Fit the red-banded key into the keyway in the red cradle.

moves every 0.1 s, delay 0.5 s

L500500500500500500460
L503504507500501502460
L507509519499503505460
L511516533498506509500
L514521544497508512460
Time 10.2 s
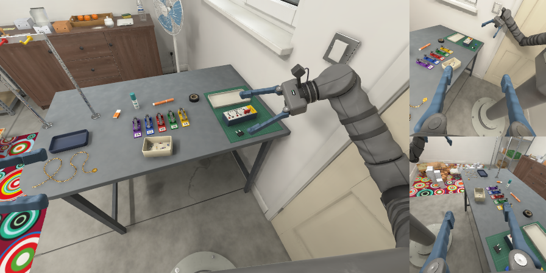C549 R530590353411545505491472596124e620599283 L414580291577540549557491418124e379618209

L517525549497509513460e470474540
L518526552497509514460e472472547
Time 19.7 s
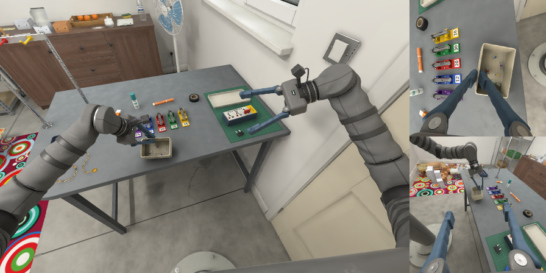C549 R530590353411545505491472596124e620599283 L442640366533586539507539408002e377602272

L500508504486499499500e519490523
hold
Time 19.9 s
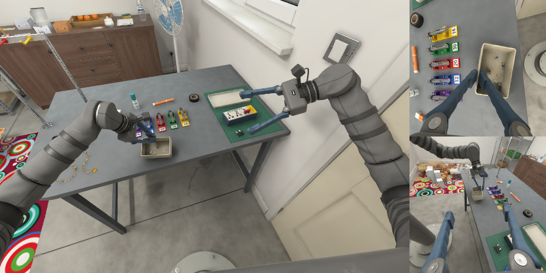C549 R530590353411546505491472596124e620599283 L441642368534589530507530405002e380599279

hold
hold
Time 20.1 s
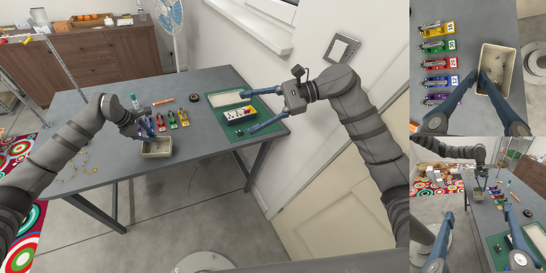C549 R530590353411546505491473596124e620599283 L441645371535592517507516402002e385595286

hold
L500500500500500500510
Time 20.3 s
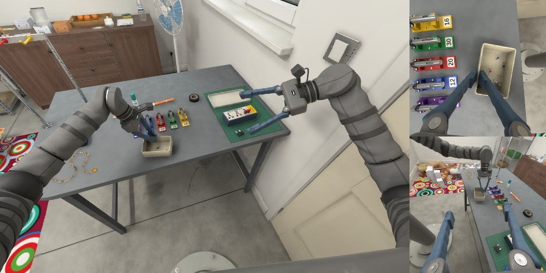C549 R530590353411546505491473596124e620599283 L441647372536593505507503400002e389593291

L500500500500500500504
hold
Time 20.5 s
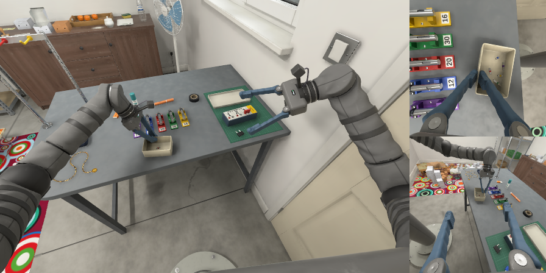C549 R530590353411546505491472596124e620599283 L441647372536593503508500400002e389593292

hold
hold
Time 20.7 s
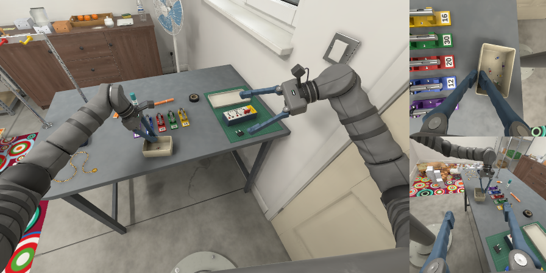C549 R530590353411545505491472596124e620599283 L441647372536593503508500400002e389593292

hold
L500495500500499501500
L499487500500497503500
L500479499499494506500
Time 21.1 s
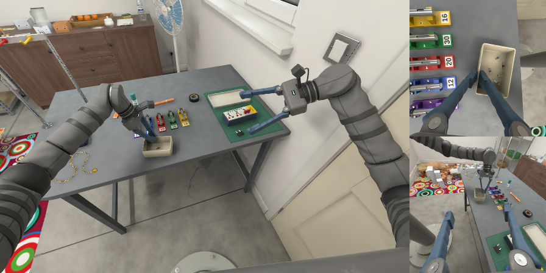C549 R530590353411545505491472596124e620599283 L441647372536593503508500400009e390593292

L502477497497490509500
L505481493496487512500e499482510
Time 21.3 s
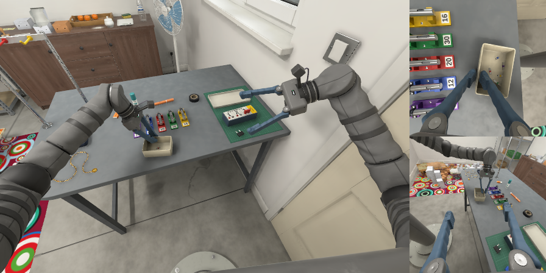C549 R530590353411545505491472596124e620599283 L441647372536593503508500400010e390593292

L509488487496485513500e499481510
L512496483496485513500e500482509
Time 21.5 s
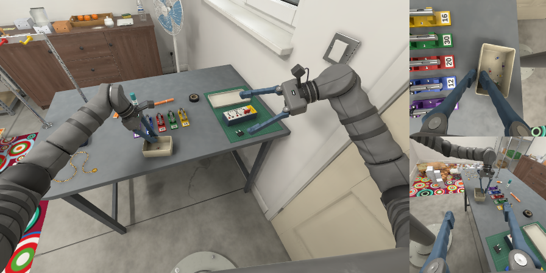C549 R530590353411545505491473596124e620599283 L441646372535594503509500400010e389592292

L512503482496485513500e503484510
L510511486496486513500e508487512
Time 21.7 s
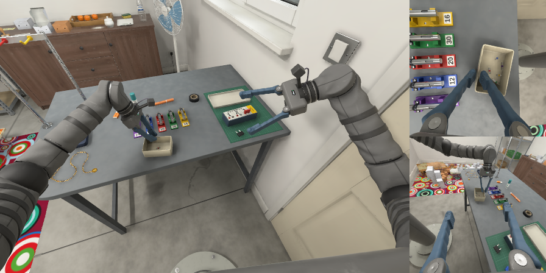C549 R530590353411545505491472596124e620599283 L441642372531595504513500401010e389589293

L506518491496487512500e511490512
L502524496497490509500e511494510
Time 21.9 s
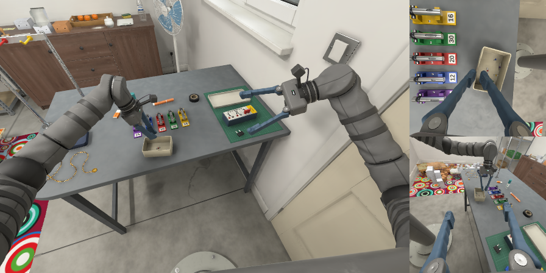C549 R530590353411545505491473596124e620599283 L442639370523597504521499402010e388586295

L500527498e507498505
L500525500e503500502
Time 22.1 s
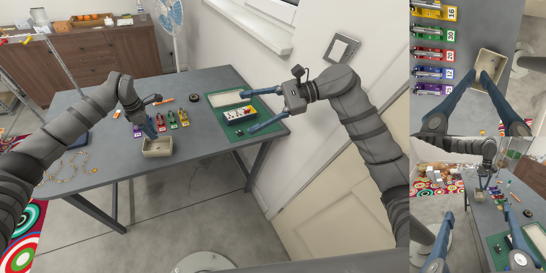C549 R530590353411545505491473596124e620599283 L444639367515599503531499405010e388583296

L500520500e502501501
L500513500500500500500e501501500
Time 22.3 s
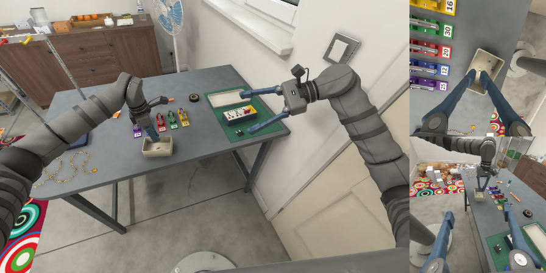C549 R530590353411545505491473596124e620599283 L446641365506600502539500408010e390581299

L500508500
hold
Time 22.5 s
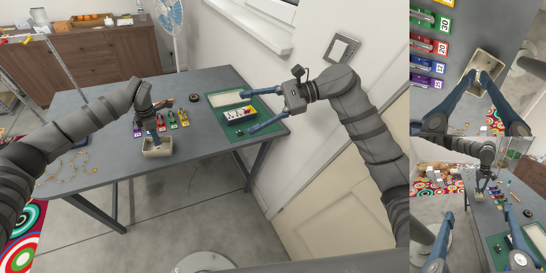C549 R530590353411546505491473596124e620599283 L446645364501600500545500411010e392581300

hold
L500501500
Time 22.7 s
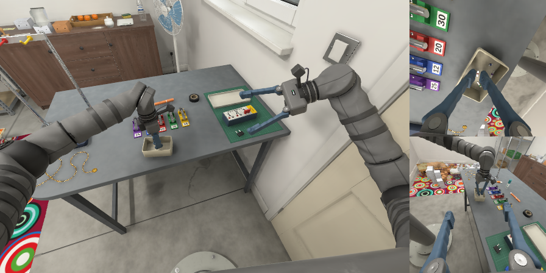C549 R530590353411546505491472596124e620599283 L446650364500600500546500411010e392581300

hold
hold
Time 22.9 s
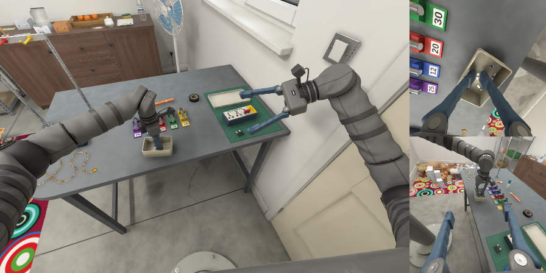C549 R530590353411545505491472596124e620599283 L446652364500600500546500411010e393581300

hold
hold
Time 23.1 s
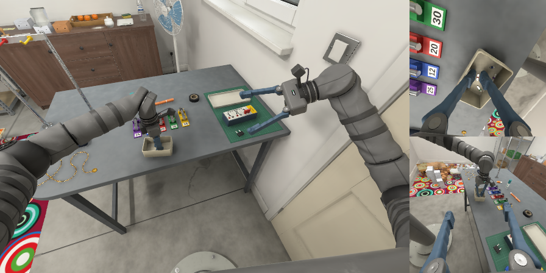C549 R530590353411545505491472596124e620599283 L446653364500600500546500411010e393581300

hold
L500501500500500500495
L500501500500500500495
L500501500500500500495
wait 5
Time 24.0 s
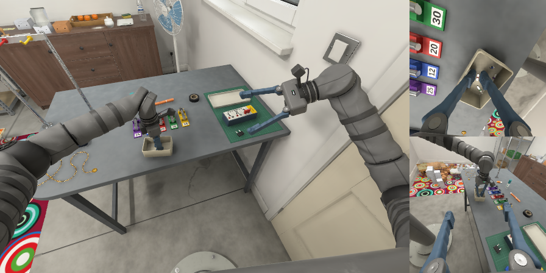C549 R530590353411545505491472596124e620599283 L446653364500600500546500411010e393581300

hold
hold
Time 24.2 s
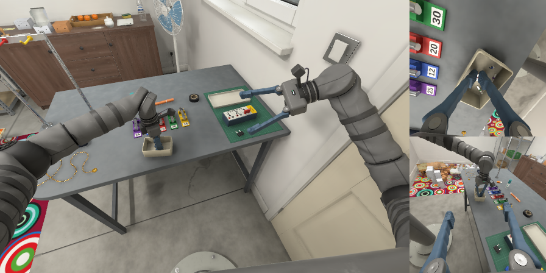C549 R530590353411545505491472596124e620599283 L446653364500600500546500411003e393581300

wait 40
L500493500500499500500
L500480500501496499500
L500470500502491499500
L500467500504485498500
L500471503505481498500
L499475508505479498500e493491499
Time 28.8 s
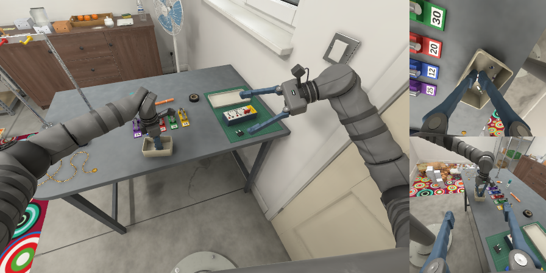C549 R530590353411545505491472596124e620599283 L446652364500600500546500411003e393581300

L498481515505478498500e498490502
L497488522505478498500
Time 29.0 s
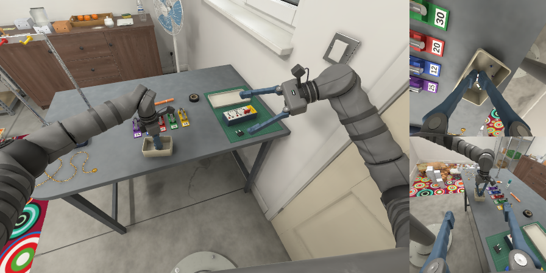C549 R530590353411545505491472596124e620599283 L446647364501600501550501413003e391579300

L496495526505478497500
L497498528505478497500e507497506
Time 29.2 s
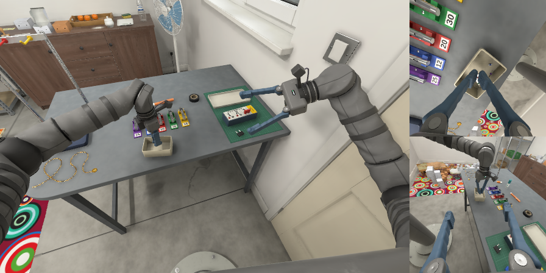C549 R530590353411545505491472596124e620599283 L446641364502600505559503420003e389577299

L497500528506478498500e508496506
L497499529506478498500e508493507
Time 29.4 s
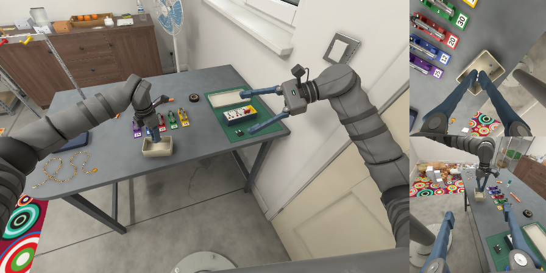C549 R530590353411545505491472596124e620599283 L446638367502600508570504428003e388576300

L496500528506478498500e509496507
L496499529506478498500e510497507
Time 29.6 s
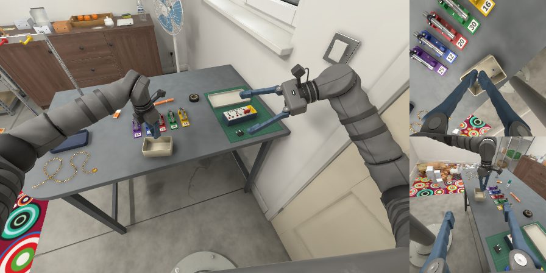C549 R530590353411545505491472596124e620599283 L445636371502599511579505439003e389575300

L496500528506478498500e511495508
L496500528506478498500e512496508
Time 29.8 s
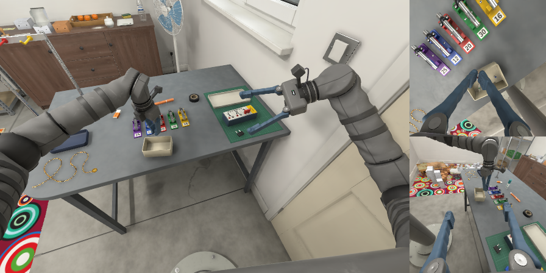C549 R530590353411546505491472596124e620599283 L445636376502599515587506451003e391574302

L497500528506478498500e514496508
L497501528507478498500e515495509
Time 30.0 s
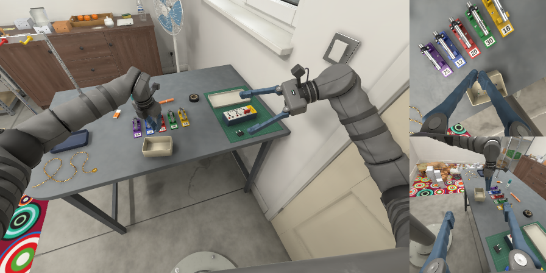C549 R530590353411546505491472596124e620599283 L444636381501598518593506463003e393573303

L497505527506478498500e516495509
L496508526506478498500e518496509
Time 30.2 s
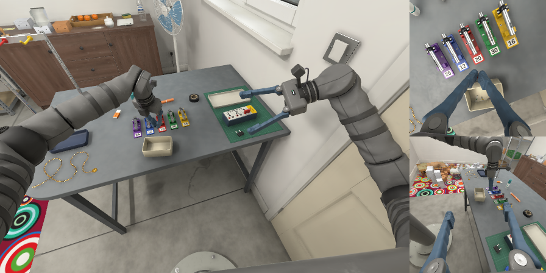C549 R530590353411546505491472596124e620599283 L443636386499598521597506477003e395573305

L496511525506479498500e519499508
L497513521506481498500e518500507
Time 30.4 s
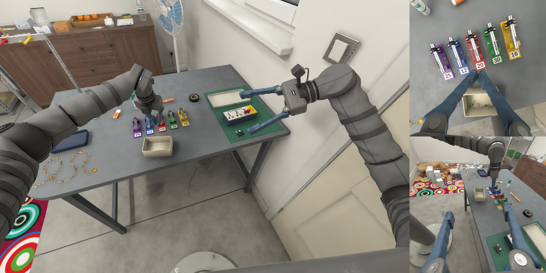C549 R530590353411546505491472596124e620599283 L443636391497597524599505491003e398572306

L498512515505485499500e514500505
hold
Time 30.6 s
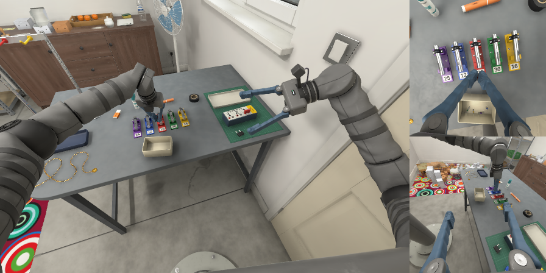C549 R530590353411546505491472596124e620599283 L442637396495596527600504505003e401571308

L500502503
hold
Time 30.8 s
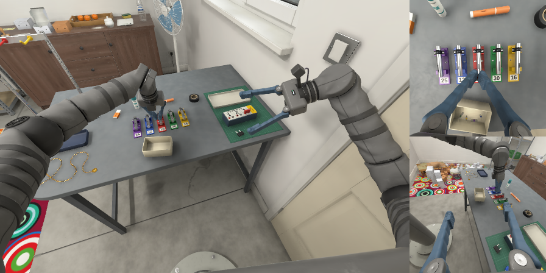C549 R530590353411546505491473596124e620599283 L441639401493595530598502518003e405570310

hold
hold
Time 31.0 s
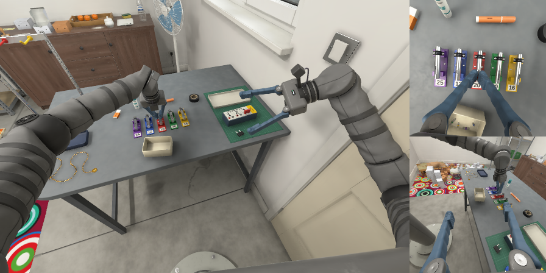C549 R530590353411546505491473596124e620599283 L441641404490594532596500529003e408570311

hold
hold
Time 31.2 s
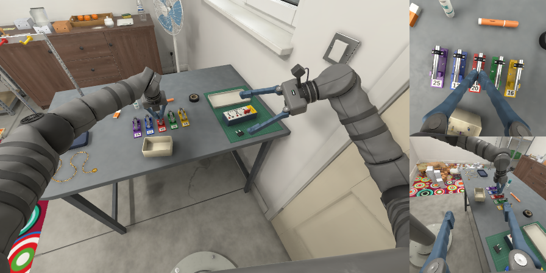C549 R530590353411546505491472596124e620599283 L441642405489594532595500531003e408570311

L500504501
L500507502
L500508501
L500506500
L501504500499499499500
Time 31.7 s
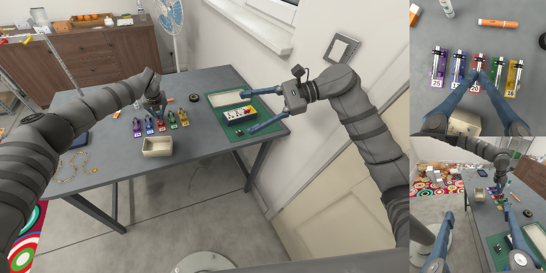C549 R530590353411545505491472596124e620599283 L441642405489594533595500531003e408570311

L502502500
L501501499497500499500
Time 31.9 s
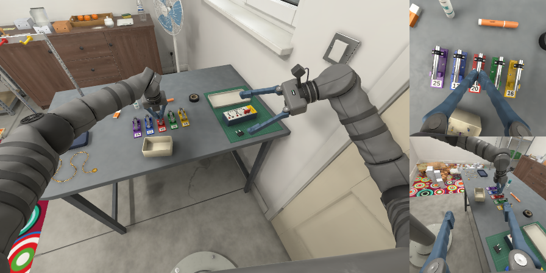C549 R530590353411545505491472596124e620599283 L441642405489594533595500531003e409571311

L501500498497500499500
L501500499496500499500
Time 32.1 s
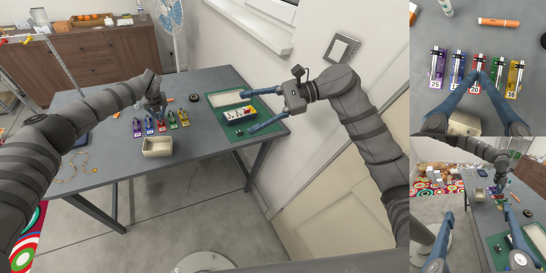C549 R530590353411545505491473596124e620599283 L441644405489594533595500531003e409572311

L500501499496500498500
L500501499494500498500
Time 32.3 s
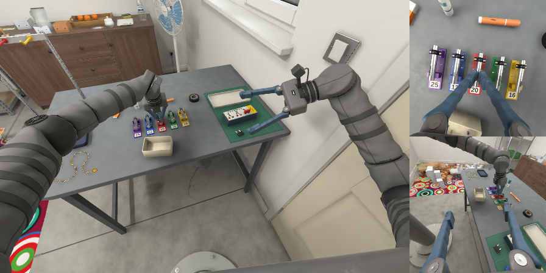C549 R530590353411545505491472596124e620599283 L441645405490594532595500532003e410572311

L500501499492500497500
L500501499491500497500
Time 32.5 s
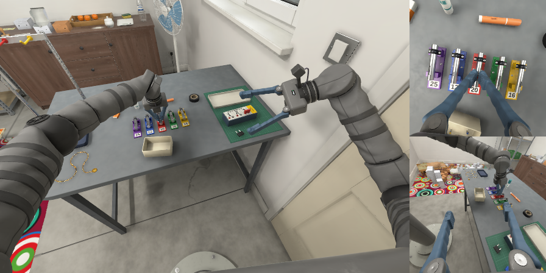C549 R530590353411545505491472596124e620599283 L441645405490595530595500532003e411571311

L500502499491500497500
L500502499492500498500
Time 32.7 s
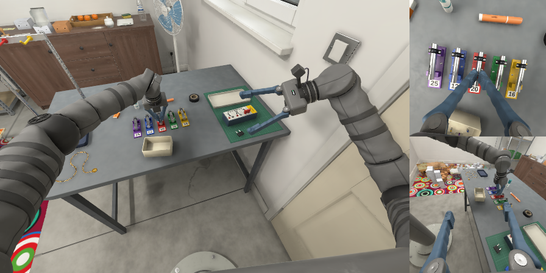C549 R530590353411545505491472596124e620599283 L441645405491596528595500532003e412571312

L500502499494500498500
L500503499496500499500
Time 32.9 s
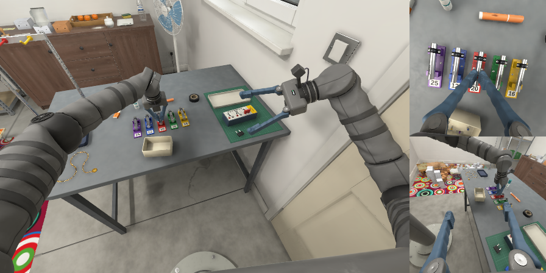C549 R530590353411546505491472596124e620599283 L441645405492597524595500532003e415570313

L500503500
hold
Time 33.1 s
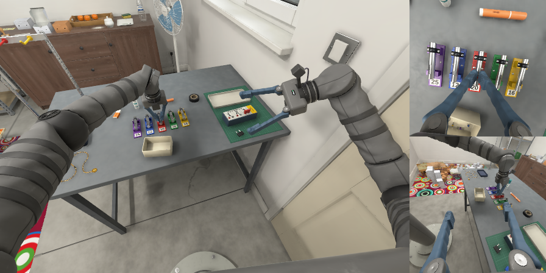C549 R530590353411546505491473596124e620599283 L441645405494598519595499532003e420569314

hold
hold
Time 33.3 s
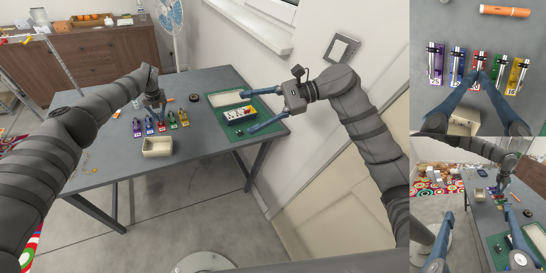C549 R530590353411546505491473596124e620599283 L441645405496599514595500532003e426568315

hold
L500502500500500500506
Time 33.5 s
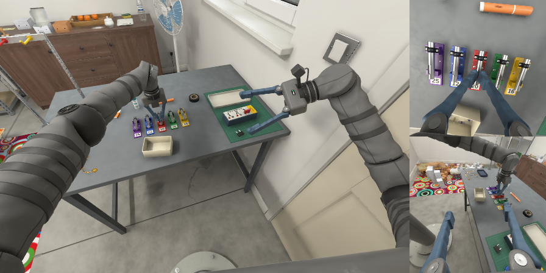C549 R530590353411546505491473596124e620599283 L441646405497599512595499532003e429568316

hold
hold
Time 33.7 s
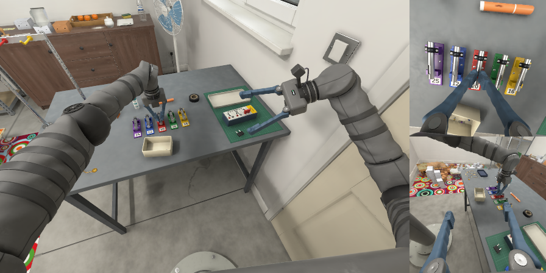C549 R530590353411545505491472596124e620599283 L441646405497599511595499532003e430568316

hold
L500498501501500501500
L498493504503500501500
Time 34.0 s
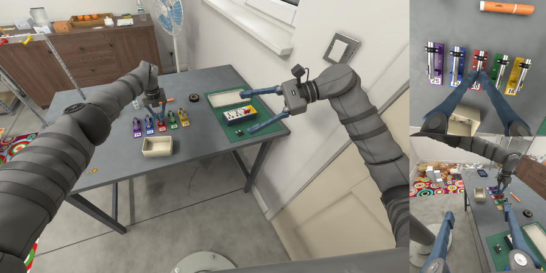C549 R530590353411545505491472596124e620599283 L441646405497599511595499532003e430568316

L497491505503500501500
L497493503
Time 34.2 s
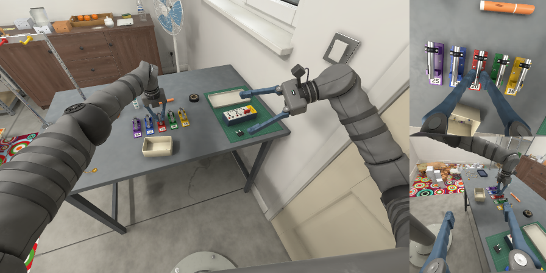C549 R530590353411545505491472596124e620599283 L441646405497599511595499532012e430568316

L500497501
hold
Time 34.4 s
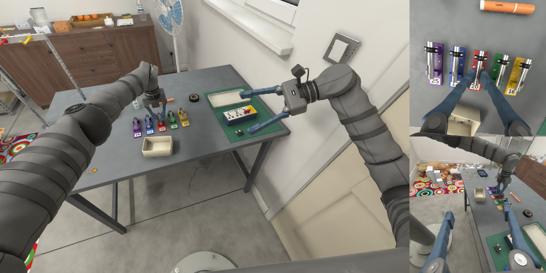C549 R530590353411545505491472596124e620599283 L441646405497599511595500532012e430568316

L500500500500500500488
hold
